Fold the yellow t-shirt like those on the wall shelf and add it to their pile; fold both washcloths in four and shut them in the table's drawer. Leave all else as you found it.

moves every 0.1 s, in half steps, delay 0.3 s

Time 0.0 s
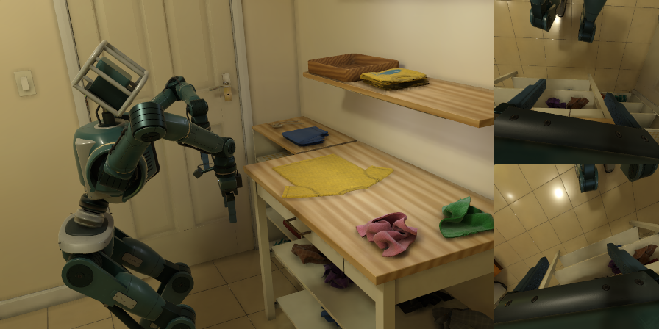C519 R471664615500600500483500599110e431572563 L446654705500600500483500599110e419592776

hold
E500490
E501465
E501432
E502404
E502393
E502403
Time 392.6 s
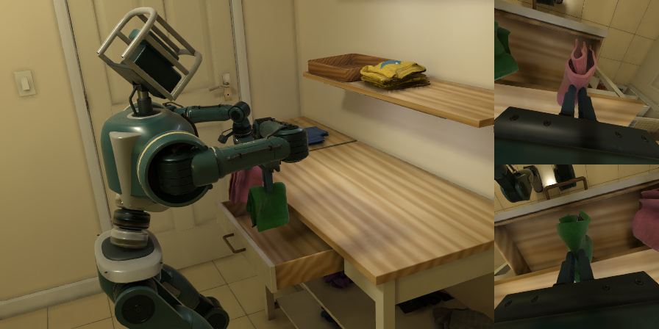C519 R502660645497600507466493594010e519597568 L485658693503600509466492594008e414607717

R498520503 L494528501
R499518502 L497526501
R499516502e499500502 L497522501
R499512502 L498518499
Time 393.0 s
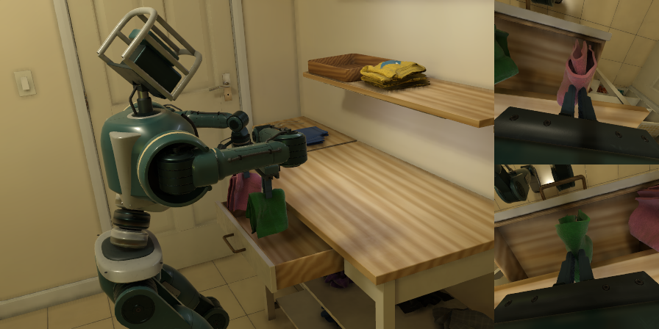C519 R501665646497600508466492594010e518601570 L484666694503599509466492594008e411609716

R499508502 L500514500502500501500
R499508502 L500510500
R500506500 L500508500
hold
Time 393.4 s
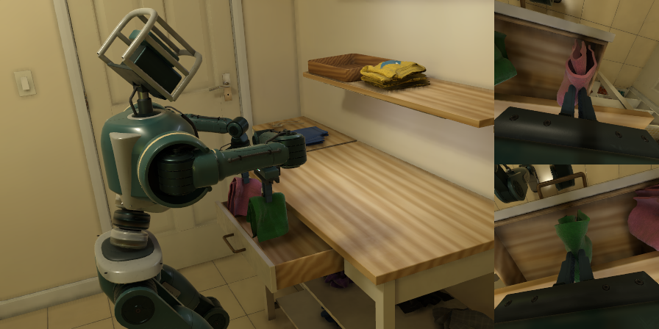C519 R501669647497600508466492594010e518602570 L483671694503600509466492594008e411610716

R500500500
hold
hold
hold
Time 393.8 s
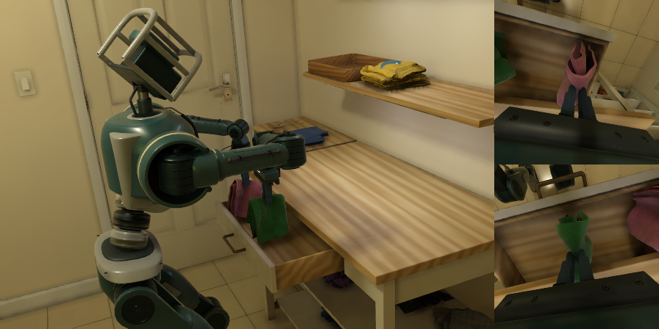C519 R501670647497600508466492594010e518602570 L483673694503599510465491593008e411611716

hold
hold
R500500500
hold
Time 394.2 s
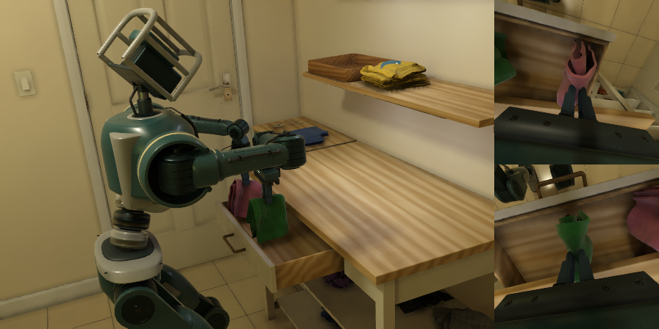C519 R501670647497600508466492594010e518603571 L483673694503599510465491593008e411611716

hold
hold
hold
hold
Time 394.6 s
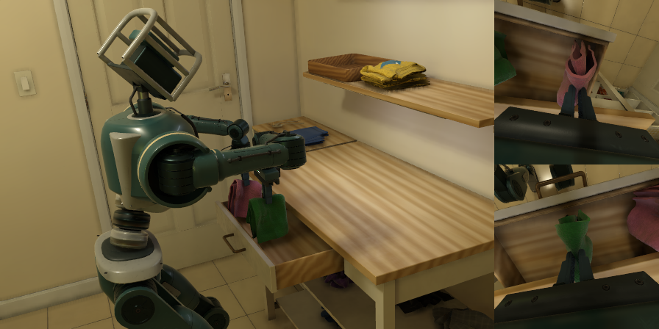C519 R501670647497600508466492594010e518603571 L483672694503599510465491593008e411611716

R500502500 L500502500
R502506501503500499500 L503506499
R504512501 L507512500500502500500
R507518500 L509516501502502501500
